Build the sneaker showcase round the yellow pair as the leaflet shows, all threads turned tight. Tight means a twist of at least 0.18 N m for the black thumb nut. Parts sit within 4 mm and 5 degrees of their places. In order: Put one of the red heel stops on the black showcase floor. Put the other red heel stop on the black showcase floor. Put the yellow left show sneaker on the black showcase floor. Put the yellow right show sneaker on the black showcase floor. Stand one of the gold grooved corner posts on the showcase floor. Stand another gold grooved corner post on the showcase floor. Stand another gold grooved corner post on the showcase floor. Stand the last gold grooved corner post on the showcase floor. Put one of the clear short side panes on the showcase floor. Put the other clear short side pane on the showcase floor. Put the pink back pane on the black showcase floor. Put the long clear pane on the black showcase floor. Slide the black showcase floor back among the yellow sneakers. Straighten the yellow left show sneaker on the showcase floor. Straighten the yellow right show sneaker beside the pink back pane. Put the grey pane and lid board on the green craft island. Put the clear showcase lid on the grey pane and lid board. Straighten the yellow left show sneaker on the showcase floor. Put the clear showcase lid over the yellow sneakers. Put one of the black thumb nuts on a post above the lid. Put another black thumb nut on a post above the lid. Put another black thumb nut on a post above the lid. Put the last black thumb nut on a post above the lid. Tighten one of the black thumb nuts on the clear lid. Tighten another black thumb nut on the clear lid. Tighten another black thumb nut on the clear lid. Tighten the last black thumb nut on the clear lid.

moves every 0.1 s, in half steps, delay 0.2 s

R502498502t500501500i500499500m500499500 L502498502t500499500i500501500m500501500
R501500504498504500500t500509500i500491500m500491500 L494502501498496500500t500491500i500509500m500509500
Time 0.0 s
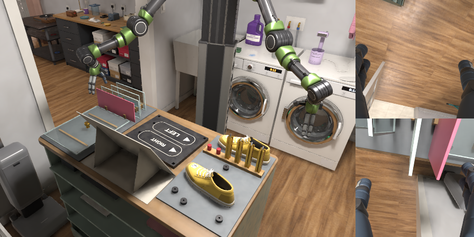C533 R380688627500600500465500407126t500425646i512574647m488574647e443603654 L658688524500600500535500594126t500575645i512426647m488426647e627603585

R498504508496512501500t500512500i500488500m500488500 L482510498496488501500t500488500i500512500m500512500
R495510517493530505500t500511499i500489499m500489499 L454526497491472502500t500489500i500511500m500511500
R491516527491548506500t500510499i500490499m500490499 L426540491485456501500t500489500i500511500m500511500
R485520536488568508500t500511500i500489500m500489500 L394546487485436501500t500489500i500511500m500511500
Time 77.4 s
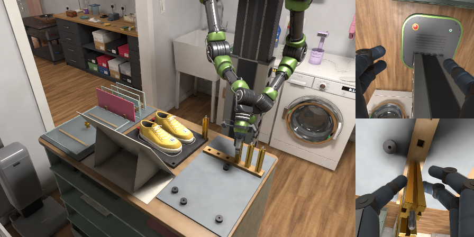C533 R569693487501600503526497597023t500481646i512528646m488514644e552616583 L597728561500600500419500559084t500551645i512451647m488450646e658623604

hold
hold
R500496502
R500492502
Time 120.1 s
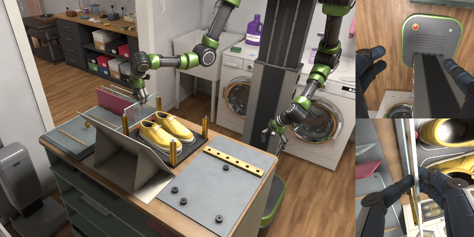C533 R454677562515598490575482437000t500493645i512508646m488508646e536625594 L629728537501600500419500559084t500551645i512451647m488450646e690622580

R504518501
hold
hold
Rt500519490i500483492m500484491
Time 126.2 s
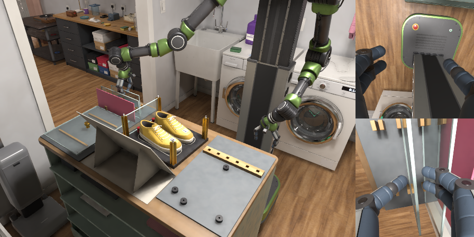C533 R422688613491599488442485420021t500481645i512518647m488518646e501610613 L621728543501600500419500559084t500551645i512451647m488450646e682623586

R511494498t500504500i500494499m500496500
Rt500504500i500495500
Rt500504500i500496500m500496500
Rt500504500i500496500m500496500
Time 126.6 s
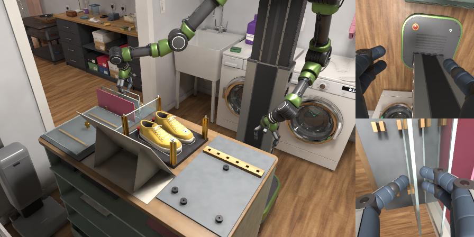C533 R423688613491599488443485420015t500483645i512515646m488516646e502610613 L621728543501600500419500559084t500551645i512451647m488450646e682623586

Rt500504500i500495500m500496500
Rt500504500m500496500
Rt500504500i500495500m500496500
Rt500504500i500495500m500496500
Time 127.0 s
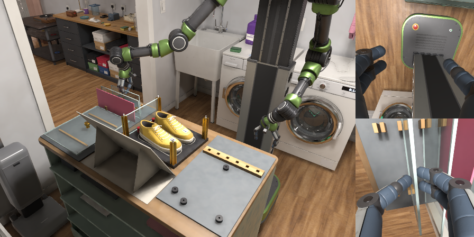C533 R423688613491599488443485420006t500488645i512510646m488512646e503611613 L621728543501600500419500559084t500551645i512451647m488450646e682623586

R504494501t500499500i500500499m500496500
R504480501i500500499m500496500
R502466500t500507497i500494498m500497499
R502454500t500519491i500486494m500490495
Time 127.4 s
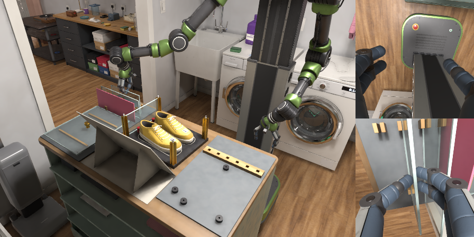C533 R423687613491599488443485420003t500489646i512508647m488508647e503611613 L621728543501600500419500559084t500551645i512451647m488450646e682623586

R504452501t500527485i500479490m500483490
R504462501t500527484i500478488m500481489
Rt500525485i500477488
hold
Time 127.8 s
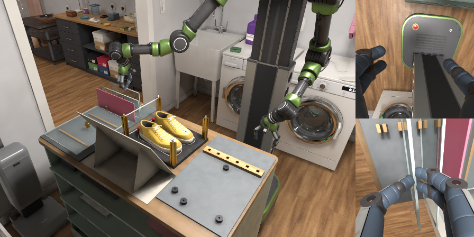C533 R423680613491599488443485420000t500492644i512507646m488507646e504612613 L621728543501600500419500559084t500551645i512451647m488450646e682623586

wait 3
R502496500
hold
hold
R491492506500498502500
R479482512500494502500
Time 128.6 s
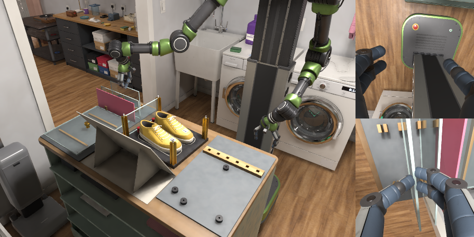C533 R423679613491599488443485420000t500492644i512507646m488507646e504612613 L621728543501600500419500559084t500551645i512451647m488450646e682623586

R458462526500492500500
R442442537498490498500
R425412546501492496500
R420392545501498496500
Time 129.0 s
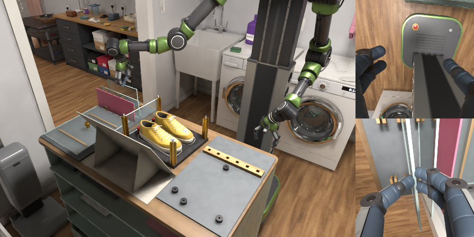C533 R418675615491599487445484418000t500492644i512507646m488507646e501610613 L621728543501600500419500559084t500551645i512451647m488450646e682623586

R417380528498510502500
R418384500492524509500
R430418451486542520500
R445458407480558527500
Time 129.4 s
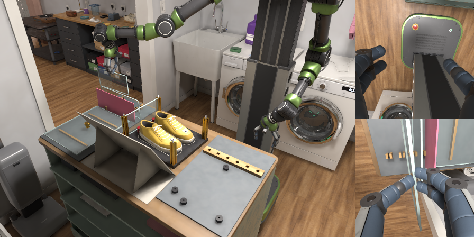C533 R403657622492599486444484419000t500492644i512507646m488507646e486593616 L621728543501600500419500559084t500551645i512451647m488450646e682623586

R467496371482570527500
R482512354485576522500
R504518346489580514500
R520514347493582507500
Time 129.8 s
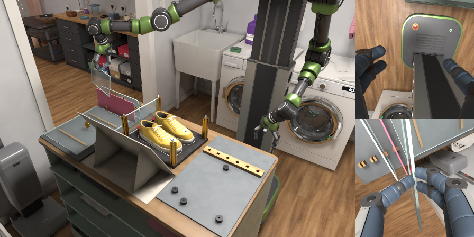C533 R393651605472594483423467445000t500492644i512507646m488507646e481584613 L621728543501600500419500559084t500551645i512451647m488450646e682623586

R538506351494582499500
R549498355495582493500t500524486i500477487m500480489
R562490362496580489500
R572486365495576485500
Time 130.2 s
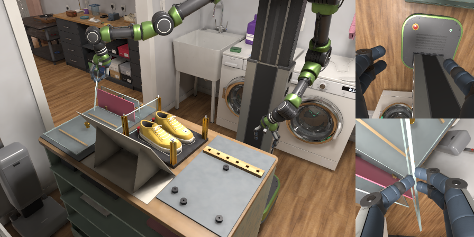C533 R395654578463593496408463490000t500492644i512507646m488507646e483586600 L621728543501600500419500559084t500551645i512451647m488450646e682622586

R581482371493572484500
R588480377493568486500
R598476385492564488500
R607474393492558488500
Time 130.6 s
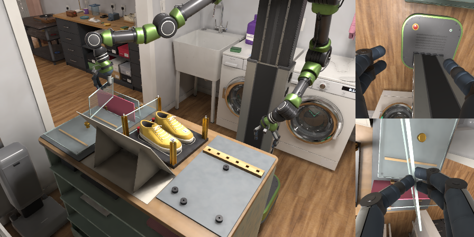C533 R406652557471595508409470529000t500492644i512507646m488507646e486585588 L621728543501600500419500559084t500551645i512451647m488450646e682622586

R617472403492552490500
R624474412491544492500
R634478423493536495500
R638482432493530495500
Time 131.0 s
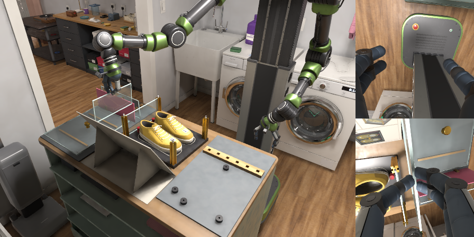C533 R426648535482598512426479564000t500492644i512507646m488507646e497595582 L621728543501600500419500559084t500551645i512451647m488450646e682622586

R644488441495522497500
R647490450496516499500
R649494458498508500500
R650496463
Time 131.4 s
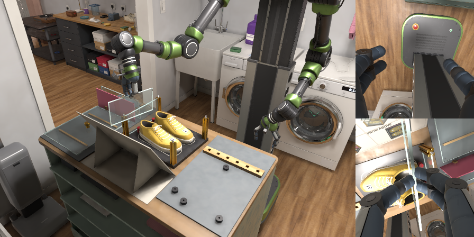C533 R451645522487598511438483577000t500492644i512507646m488507646e512608580 L621728543501600500419500559084t500551645i512451647m488450646e682622586

R651498467498498500500
R651498471498494502500
R652500475498490502500
R651500477498486502500t500523487i500476486
